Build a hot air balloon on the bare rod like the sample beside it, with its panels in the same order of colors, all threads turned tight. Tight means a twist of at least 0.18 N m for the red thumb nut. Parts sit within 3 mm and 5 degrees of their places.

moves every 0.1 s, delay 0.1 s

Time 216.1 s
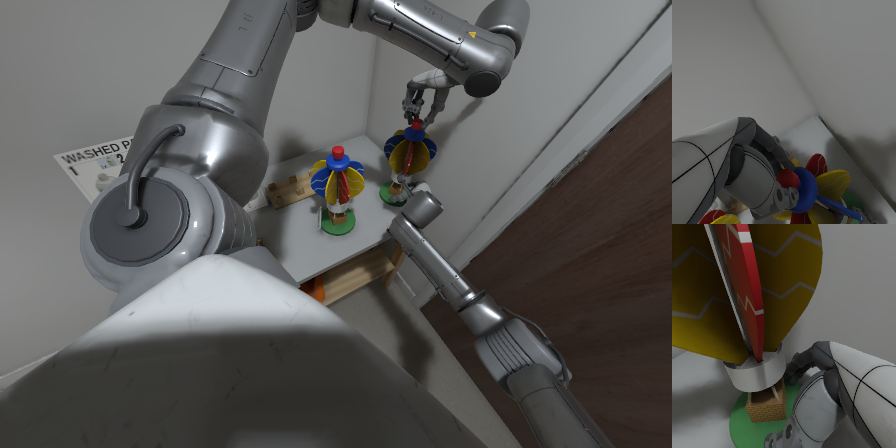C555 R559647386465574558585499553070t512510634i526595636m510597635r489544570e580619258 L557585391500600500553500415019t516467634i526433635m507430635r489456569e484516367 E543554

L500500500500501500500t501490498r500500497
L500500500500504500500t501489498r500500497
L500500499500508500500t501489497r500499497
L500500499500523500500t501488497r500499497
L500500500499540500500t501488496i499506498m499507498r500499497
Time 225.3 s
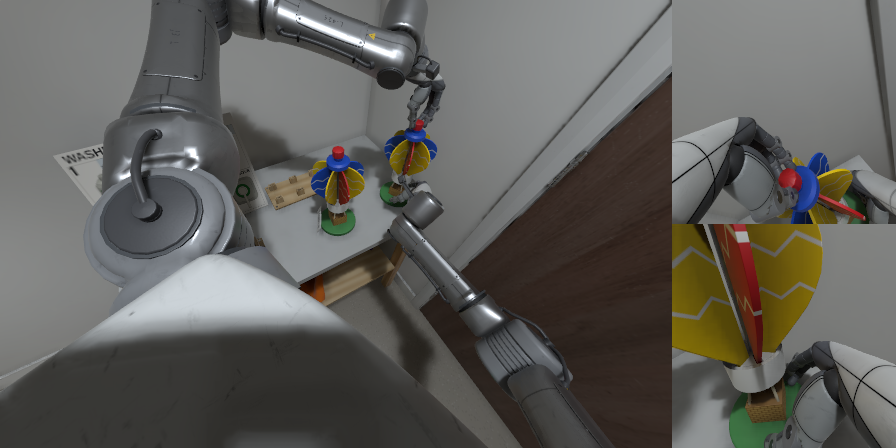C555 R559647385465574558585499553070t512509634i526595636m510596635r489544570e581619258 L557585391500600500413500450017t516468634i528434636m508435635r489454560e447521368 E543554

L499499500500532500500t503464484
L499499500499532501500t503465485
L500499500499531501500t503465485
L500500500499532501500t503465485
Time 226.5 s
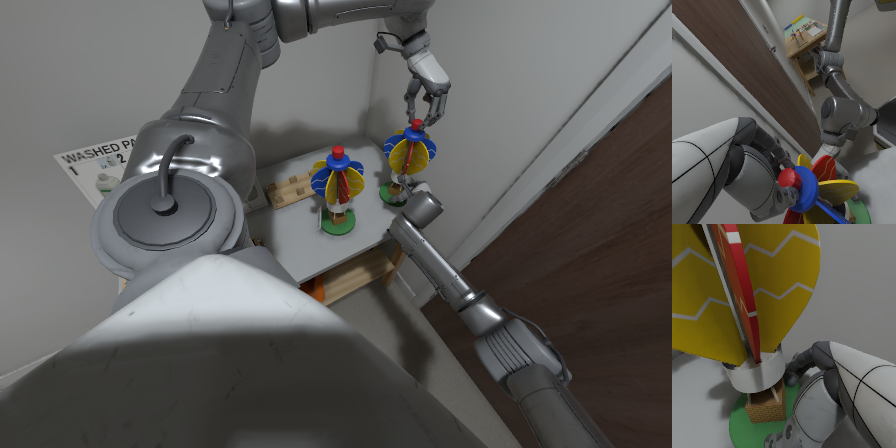C555 R559647386464573558585499553070t512509634i526595636m510596635r489544570e580619258 L557585392501600500431501573017t516467633i526433636m506435635r489454560e465532373 E543554

L500499501501514501500t503466485
L499499501501511502500t503466485i496525490
L500500499500496500500t503466485
Lt502466485
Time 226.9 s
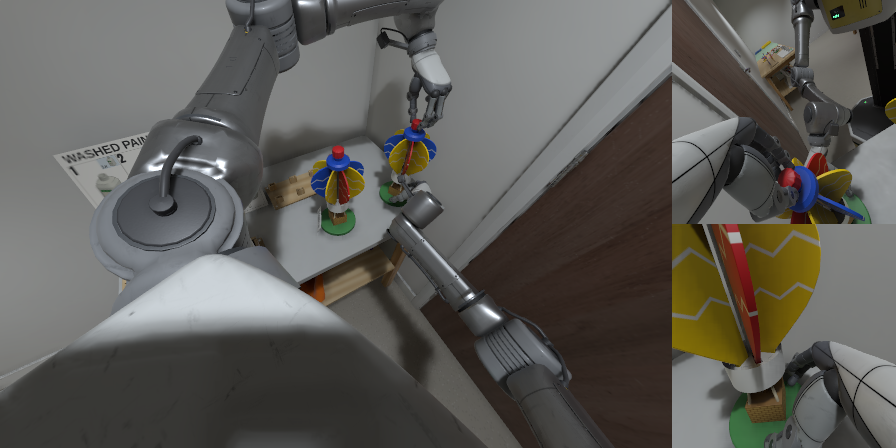C555 R559647386465573558585499553070t512509634i526595636m510596635r489544570e580619258 L557585392501600500450501586017t516467633i525433636m506435635r489454560e473533373 E543554

Lt502465485i497524490m500516492
L501500500500500501500t502465484
L501500500t502465485
Lt501479494i499514496m500509496
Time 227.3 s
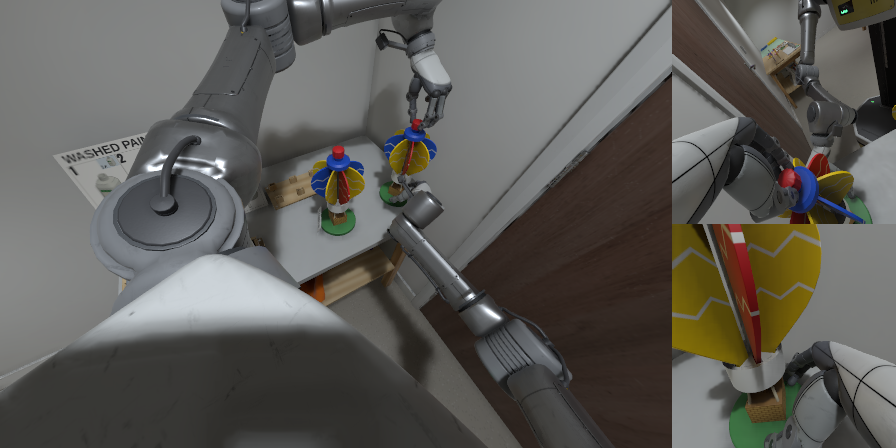C555 R559647386464573558585499553070t512509634i526595636m510596635r489544570e580619258 L557585391502600500444501583017t516468634i524433636m506436635r489454560e470533373 E543554

Lt500498500i500501500m500501500
Lt500501500i500499500m500499500
hold
Lt500500499i499499499m500500499
Lm500499500
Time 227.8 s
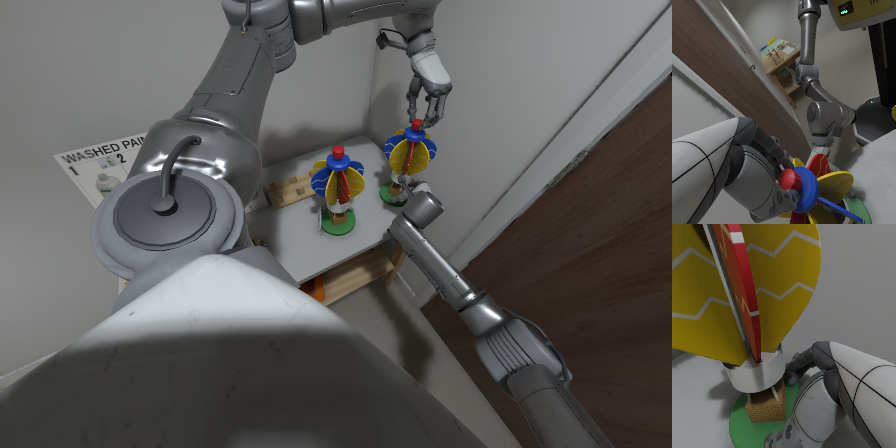C555 R559647386464573558585499553070t512509634i526595636m510596635r489544570e580619258 L557585391501600500444501583021t515470634i525431636m506434635r489454560e470533373 E543554

Lt499504500i499496500m500496500
Lt499507500i500492500m500490500r500502505
Lt499505501i501493500r500503507
Lt500501501i502497500m501495500r500502509
hold
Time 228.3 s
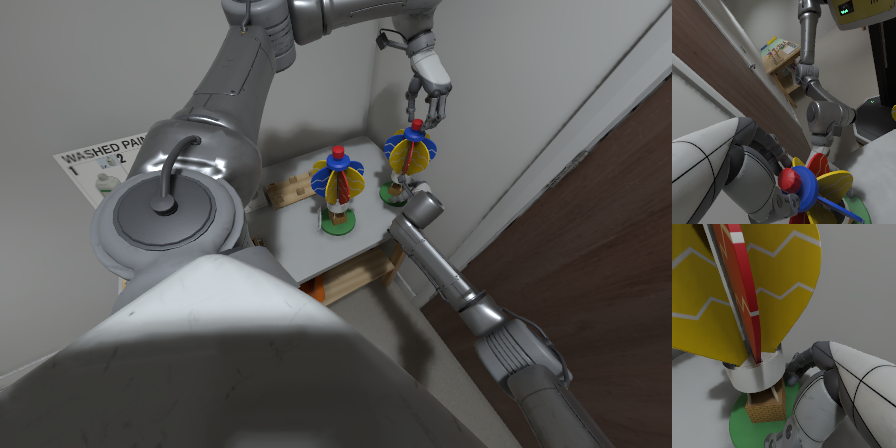C555 R559647385464573558585499553070t512509634i526595636m510596635r489544570e580619258 L557585391501600500444501583035t514476634i524424636m506425635r489456564e470533373 E543554

Lr500500504
Lr500500502
hold
Lr500500501
R503508497i500501500 L500495500
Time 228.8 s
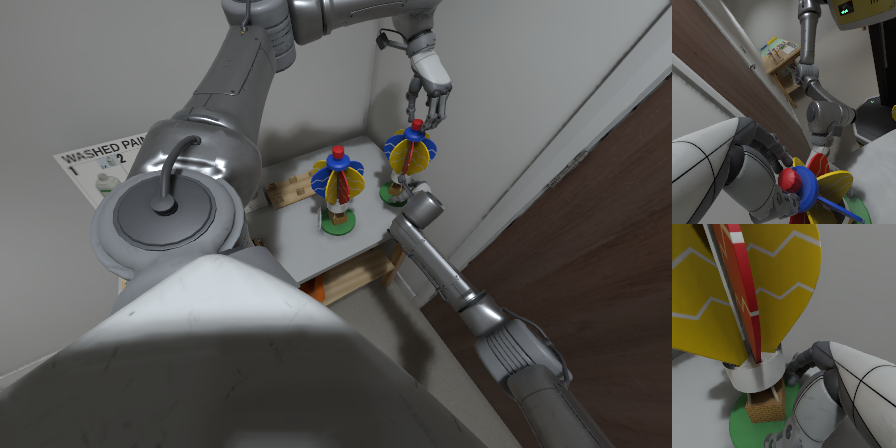C555 R559647385464573558585499553070t512509634i526595636m510596635r489544570e580619258 L557585391501600500444501583034t514474635i526424636m507424635r489457571e470533373 E543554

R505501494r500500501e512495499 L500485500
R508492490t499496500i500502499m498500500e521491498 L501475499
R510481486t499496500i500502500m498501500r500500501e522491496 L501467498
R510472483m499501500r500500501e520494493 L501458497
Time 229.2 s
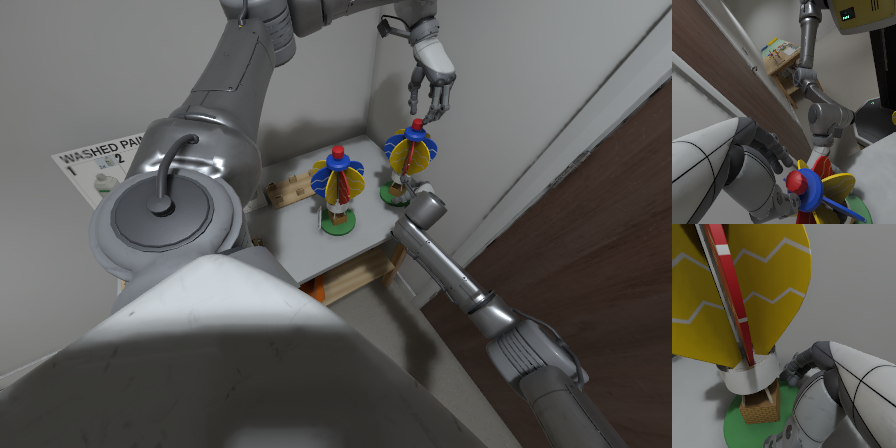C555 R561646383465574557585499553072t512507634i526596636m508596635r489544571e585617256 L557580391501600499444501583034t514474635i526424636m507424635r489457571e470531371 E543554

R511470479e520496490 L499449496500500501500
R515472474e523498486 L500444497
R520471468e528498480 L501445498
R522472467e528497479 L501453498500500502500
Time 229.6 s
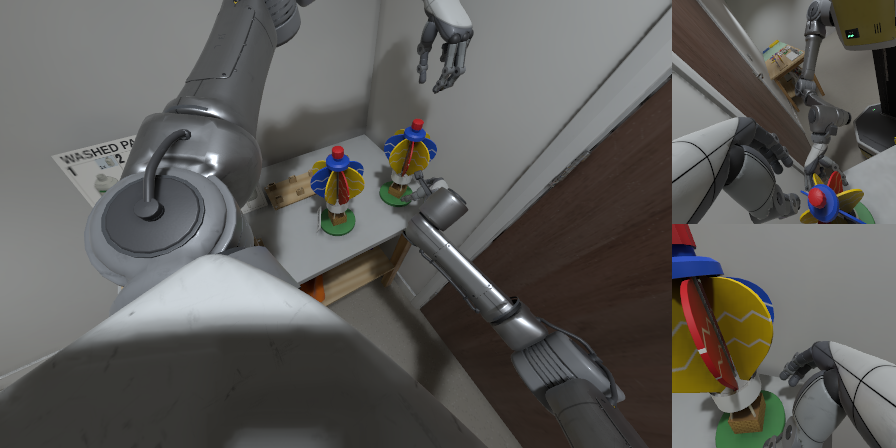C555 R565635375466574558585498553076t511505634i526597636m507597635r489544571e593616251 L557561391501600499444501583034t514474635i526424636m507424635r489457571e473523369 E543554

R518475472e523496483 L501465498
R511482481 L500478498
R505490490 L499490499
L499497499
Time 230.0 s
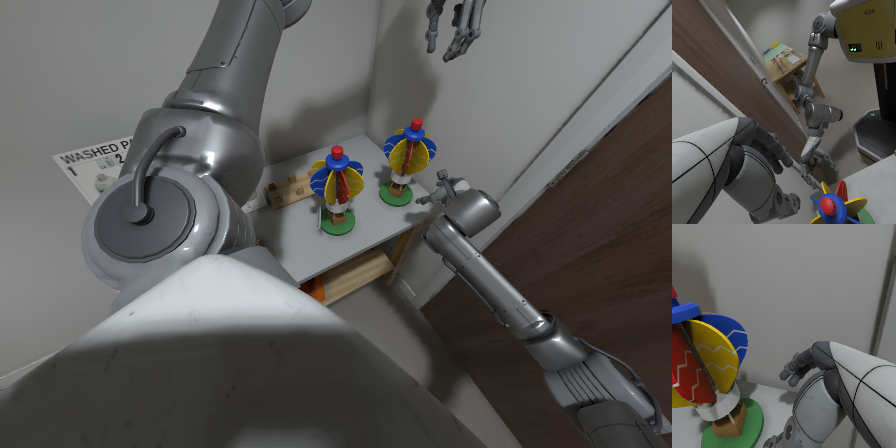C555 R572626364466574558585498553076t511505634i526597636m507597635r489544571e602615244 L557545391499600499444500583034t514474635i526424636m507424635r489457571e477516367 E543554

hold
hold
hold
hold
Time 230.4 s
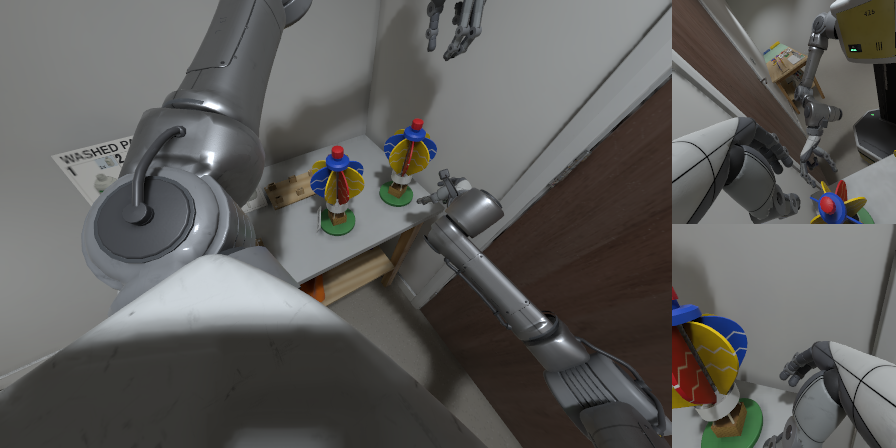C555 R572625363465574557585499553076t511505634i526597636m507597635r489544571e603615244 L557545391499600499444500583034t514474635i526424636m507424635r489457571e478516367 E543554

L500499496
hold
hold
L500499497
hold
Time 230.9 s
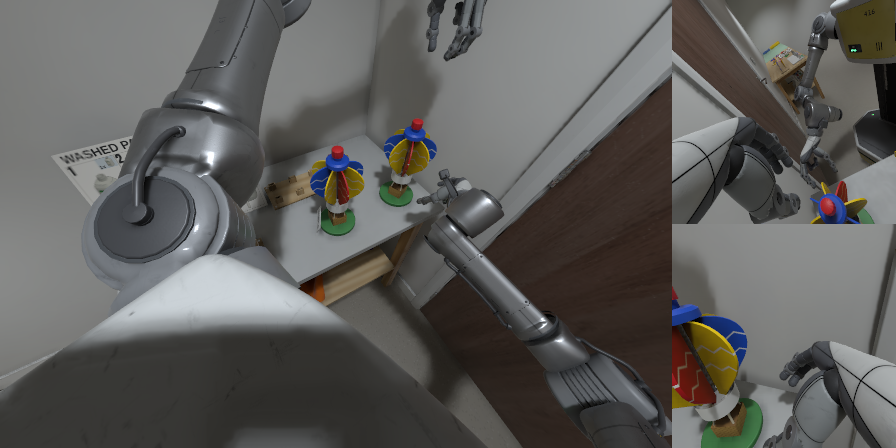C555 R572625364465574557585499553076t511505634i526597636m507597635r489544571e603615244 L557545390499600499444500583034t514474635i526424636m507424635r489457571e477516367 E543554

hold
hold
hold
hold
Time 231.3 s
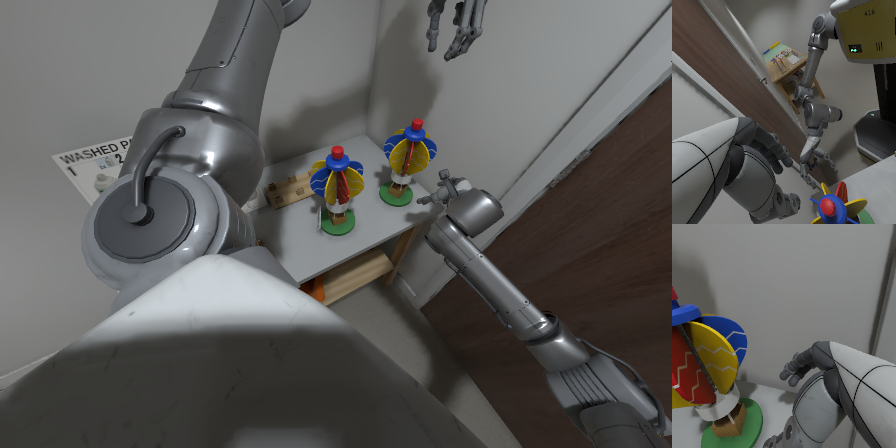C555 R572625364465574557585499553076t511505634i526597636m507597635r489544571e603615244 L557545390499600499444500583034t514474635i526424636m507424635r489457571e477516367 E543554

hold
hold
hold
hold
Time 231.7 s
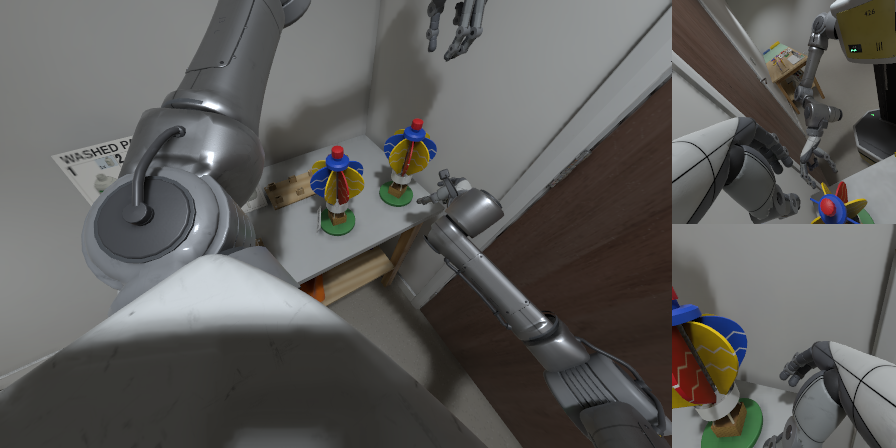C555 R572625364465574557585499553076t511505634i526597636m507597635r489544571e603615244 L557545390499600499444500583034t514474635i526424636m507424635r489457571e477516367 E543554

done
